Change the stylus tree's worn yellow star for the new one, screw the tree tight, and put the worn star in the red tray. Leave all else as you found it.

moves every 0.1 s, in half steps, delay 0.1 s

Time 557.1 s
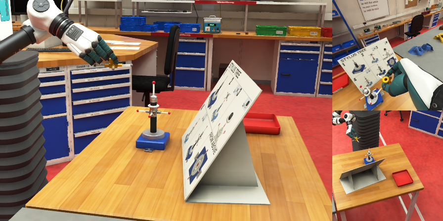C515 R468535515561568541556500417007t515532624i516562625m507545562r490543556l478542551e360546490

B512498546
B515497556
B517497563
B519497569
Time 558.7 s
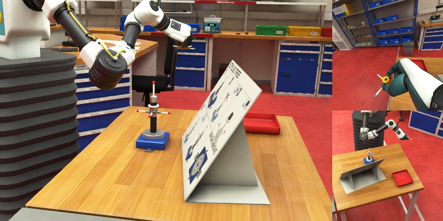C515 R518536637513568572598500482007t515532624i516562625m507545562r490543556l478542551e459547541

B509498531
B506498520
B502499510
hold
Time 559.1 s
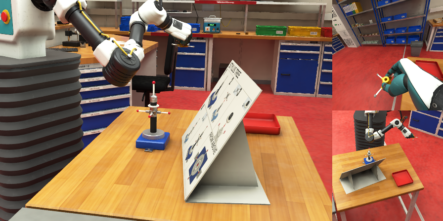C515 R518536646509568572599500487007t515532624i516562625m507545562r490543556l478542551e465546549

hold
hold
hold
hold
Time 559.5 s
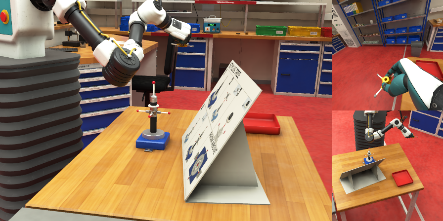C515 R517536645509568572599500487007t515532624i516562625m507545562r490543556l478542551e465546549

R519514485500510500500
R539530466500520500500
R557542447500528500500
R564546441500530500500
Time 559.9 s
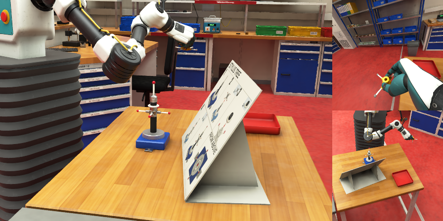C515 R524541639517568571597500477007t515532624i516562625m507545562r490543556l478542551e467539540

R569550438500532500500
R571554437500534500500
R569552438500534498500
R569552438500534498500
